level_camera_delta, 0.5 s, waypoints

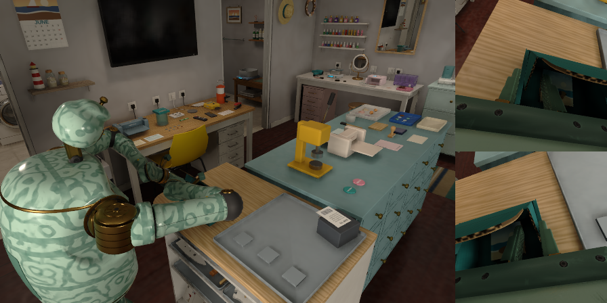R -91 720 1014, 58 60 54, 66 4 -75, 26. L -223 716 1143, 59 59 55, 70 -3 -71, 34. Base. Camera 844, -1 44 90, 100 3 0

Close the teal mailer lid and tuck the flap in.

R491492492500500499500 L491490492500501500501
